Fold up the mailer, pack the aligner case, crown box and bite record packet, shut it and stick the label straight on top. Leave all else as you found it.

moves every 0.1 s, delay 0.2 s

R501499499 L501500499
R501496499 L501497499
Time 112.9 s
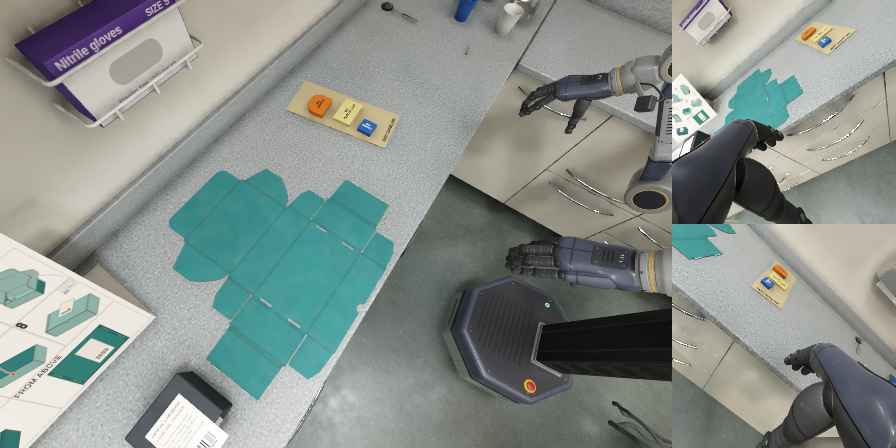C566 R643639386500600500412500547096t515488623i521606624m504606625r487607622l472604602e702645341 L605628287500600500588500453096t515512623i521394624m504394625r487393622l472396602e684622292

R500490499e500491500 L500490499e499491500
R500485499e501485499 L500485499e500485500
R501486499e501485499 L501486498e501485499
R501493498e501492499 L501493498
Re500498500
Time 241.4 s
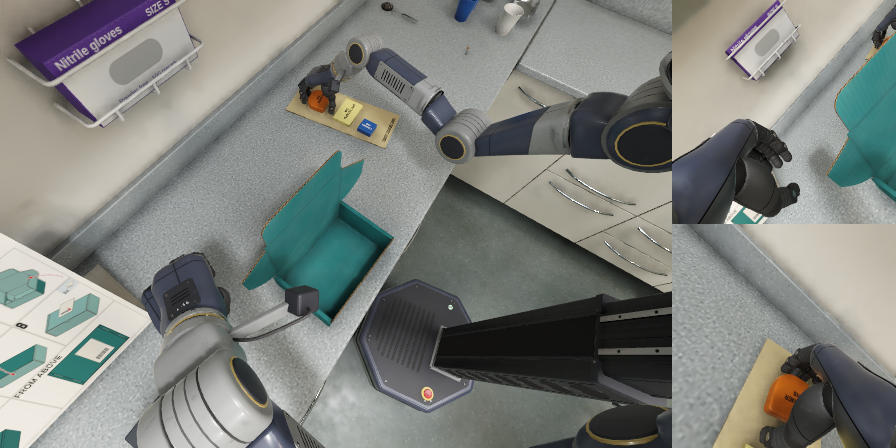C566 R498668421500600500411500546069t515506624i521589625m504590625r487590622l473590609e578625358 L463610272490598514558517420027t515474624i521432625m504432625r487431622l473429609e517616198

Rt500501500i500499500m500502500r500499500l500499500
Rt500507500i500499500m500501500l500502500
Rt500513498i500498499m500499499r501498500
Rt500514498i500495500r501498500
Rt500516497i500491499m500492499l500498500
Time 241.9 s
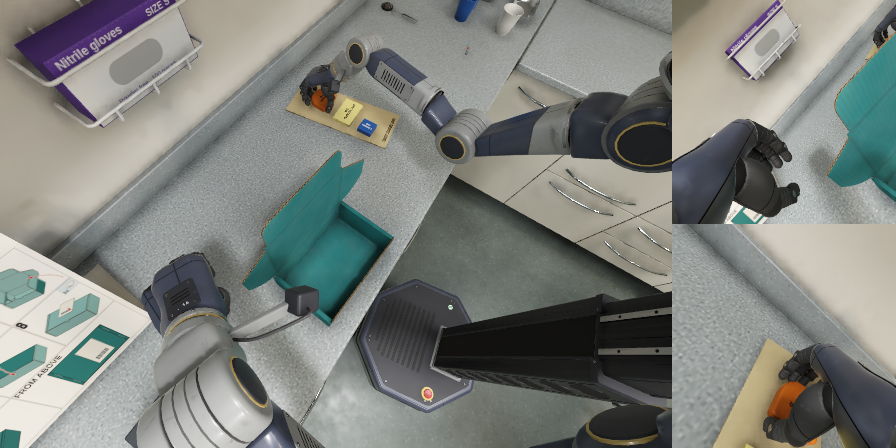C566 R498668421500600500411500546050t516516624i521578625m504583625r487585622l473581609e578625358 L463610272490598514558517420027t515474624i521432625m504432625r487431622l473429609e517616198

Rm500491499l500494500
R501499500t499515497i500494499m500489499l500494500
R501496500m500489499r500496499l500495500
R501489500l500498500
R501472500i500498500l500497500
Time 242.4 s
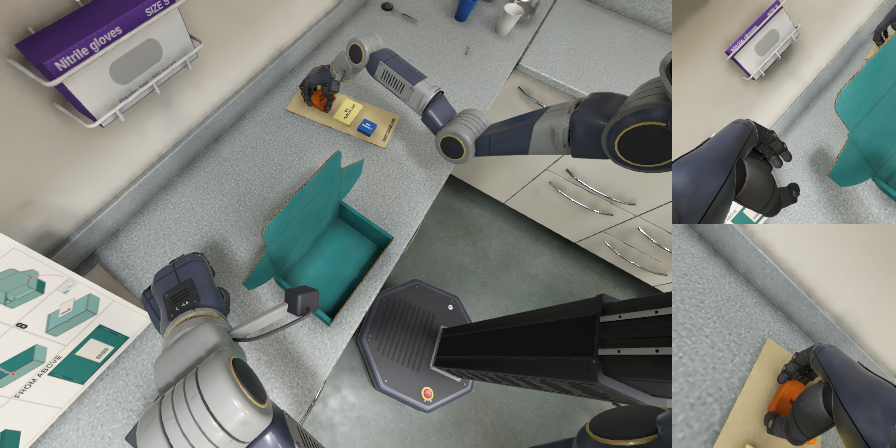C566 R498668420500600500411500546043t517519624i521570624m504583625r487586622l472577609e578625358 L462610272490598514558517420027t515474624i521432625m504432625r487431622l473429609e517616198

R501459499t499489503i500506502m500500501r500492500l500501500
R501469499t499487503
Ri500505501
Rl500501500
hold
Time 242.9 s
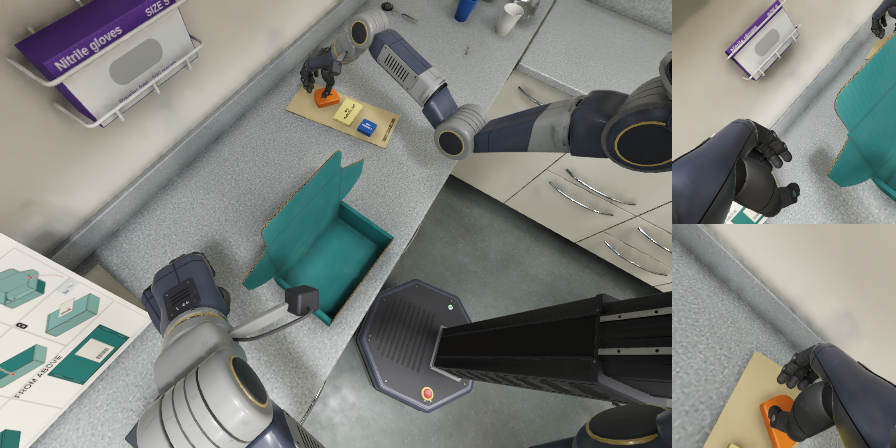C566 R498655421500600500411500546037t515522624i521574626m504574625r487576621l473576609e577623359 L463610272490598514558517420027t515474624i521432625m504432625r487431622l473429609e517616198

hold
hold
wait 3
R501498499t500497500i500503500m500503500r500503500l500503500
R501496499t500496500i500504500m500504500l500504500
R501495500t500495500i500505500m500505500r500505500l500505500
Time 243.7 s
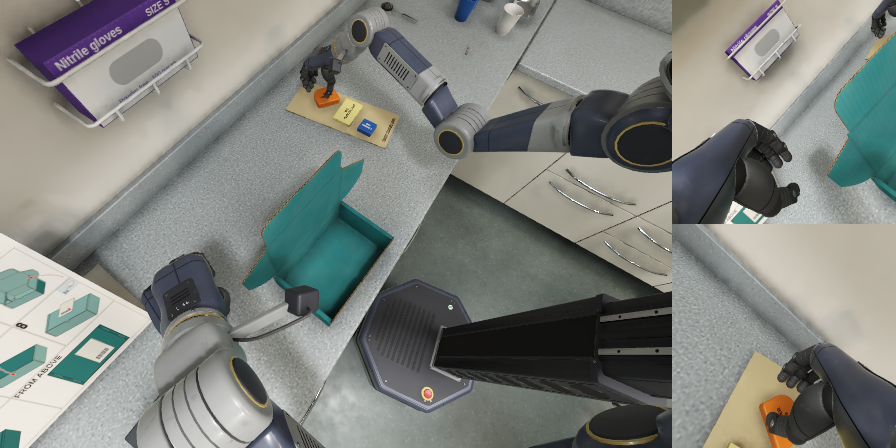C566 R498655421500600500411500546041t515519624i521574625m504575625r487575621l473577609e577623359 L463610272490598514558517420027t515474624i521432625m504432625r487431622l473429609e517616198

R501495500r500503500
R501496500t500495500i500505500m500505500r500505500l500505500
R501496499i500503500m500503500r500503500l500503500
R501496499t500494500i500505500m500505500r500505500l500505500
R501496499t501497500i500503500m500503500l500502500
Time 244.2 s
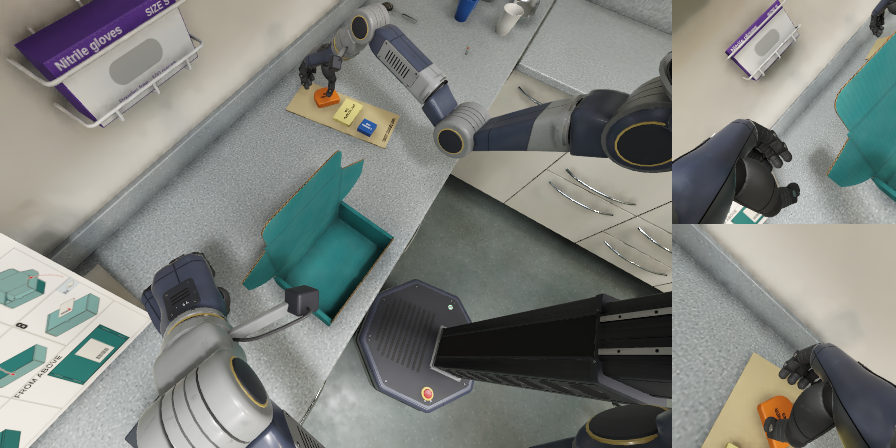C566 R498653421500600500411500546055t514512624i521582625m504582625r487582621l472585609e577622360 L463610272490598514558517420027t515474624i521432625m504432625r487431622l473429609e517616198

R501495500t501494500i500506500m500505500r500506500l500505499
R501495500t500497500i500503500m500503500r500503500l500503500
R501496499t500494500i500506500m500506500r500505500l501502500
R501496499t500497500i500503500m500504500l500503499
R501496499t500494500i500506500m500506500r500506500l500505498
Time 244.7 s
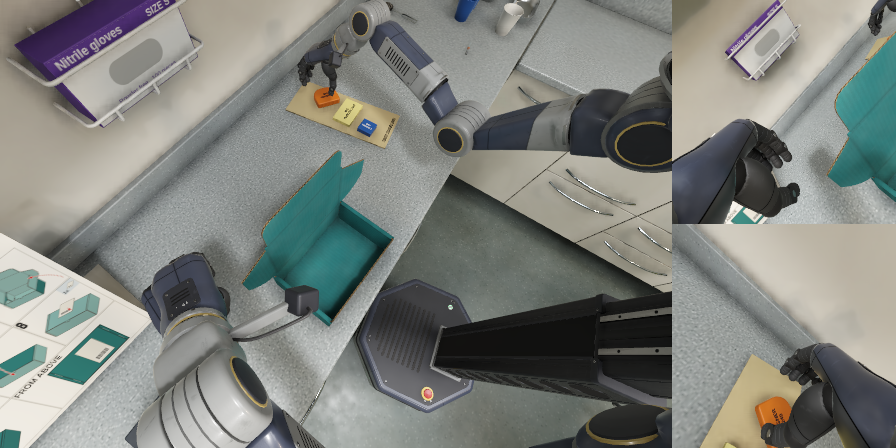C566 R498651421500600500411500546067t515506624i521588626m504588625r487588621l472590609e576622360 L463610272490598514558517420027t515474624i521432625m504432625r487431622l473429609e517616198

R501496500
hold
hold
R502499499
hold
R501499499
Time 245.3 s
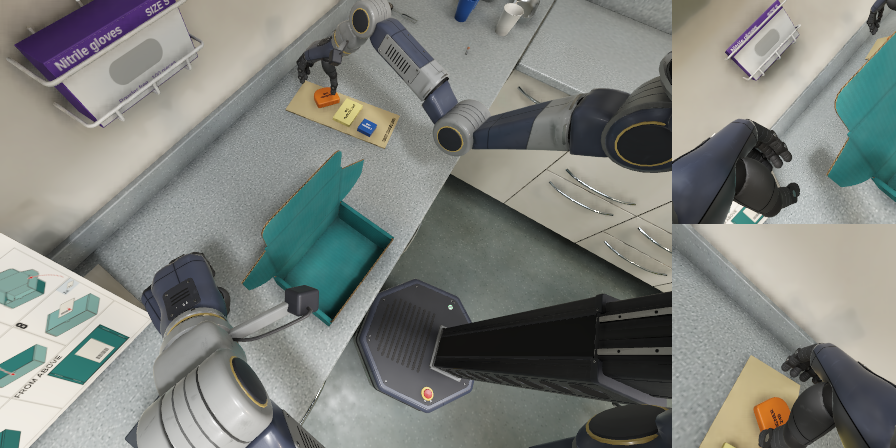C566 R498650421500600500411500546078t515500624i521593626m504593625r487594621l473593608e576621360 L463610272490598514558517420027t515474624i521432625m504432625r487431622l473429609e517616198

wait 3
R501499499
hold
hold
R503499502500507500500
R505499506500515500500
R505499508500518500500
R505499508500518500500
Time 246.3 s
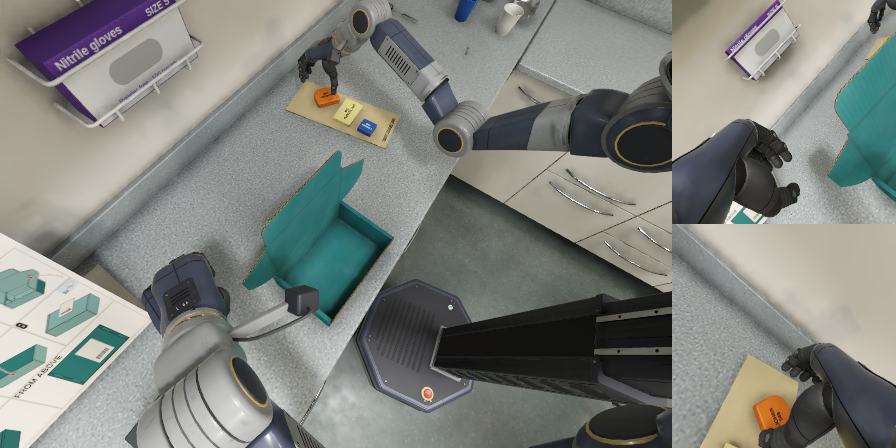C566 R499650422500600500417500555078t515500624i521593626m504593625r487594621l473593608e576622359 L463610272490598514558517420027t515474624i521432625m504432625r487431622l473429609e517616198

R506499508501518500500
R506499507501519500500
R506499507500518500500
R506499508500518500500
R506499508500518500500
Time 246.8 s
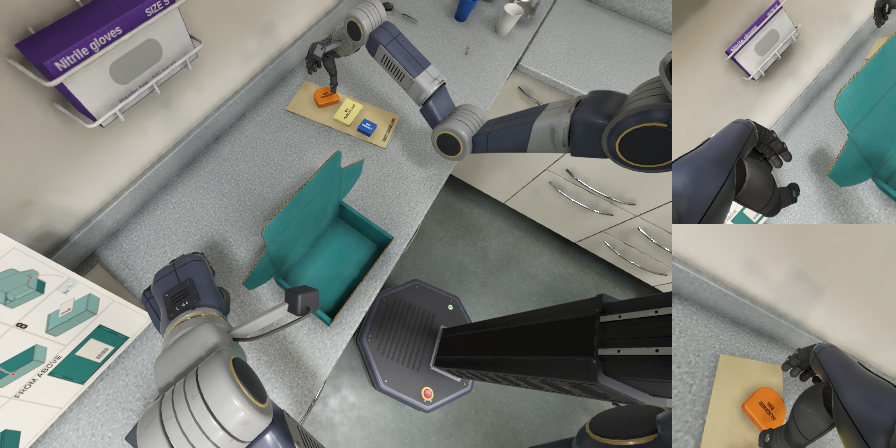C566 R501650426500600500441500580078t515500624i521593626m504593625r487594621l473593608e575622358 L463610272490598514558517420027t515474624i521432625m504432625r487431622l473429609e517616198

R505499507500517500500
R503499504501510500500
hold
R502499499500500500500
hold
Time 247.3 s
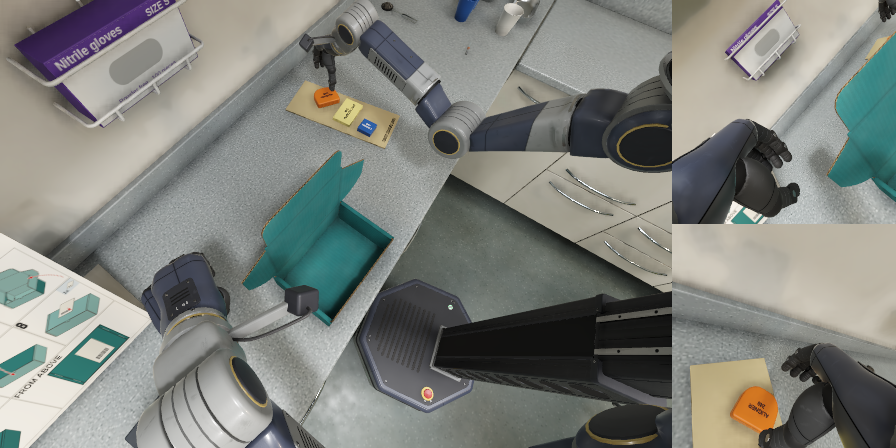C566 R503650430500600500460499592078t515500624i521593626m504593625r487594621l473593608e573621358 L463610272490598514558517420027t515474624i521432625m504432625r487431622l473429609e517616198

R501503500t500502500i500497500m500498500r500498500l499500500
R501523500500501500500t500505500i500498500m500499500
R501542499t500502500i500498500m500498500
R501542499t500506500i500498500m500498500
R501529499t500499500i500499500m500499500
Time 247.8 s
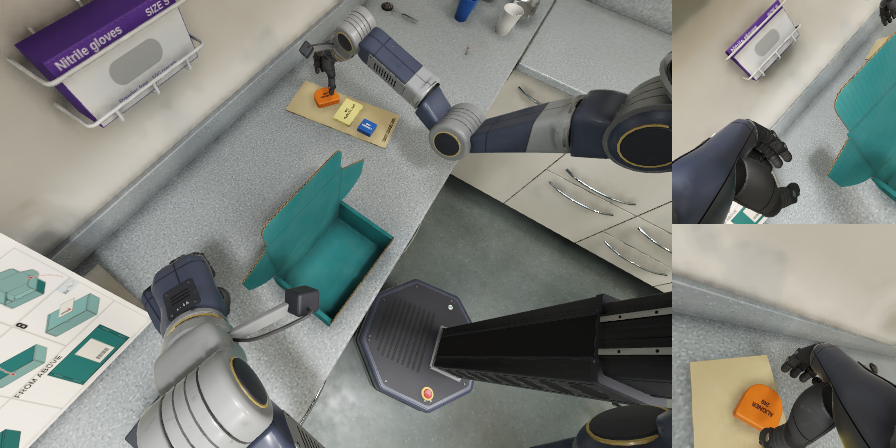C566 R503659430500600500461500592073t515504624i521591626m504592625r487592621l473591608e574622357 L463610272490598514558517420027t515474624i521432625m504432625r487431622l473429609e517616198

R501516499
R501507499
hold
hold
Rt500504500i500497500m500496500r500495500l500495501
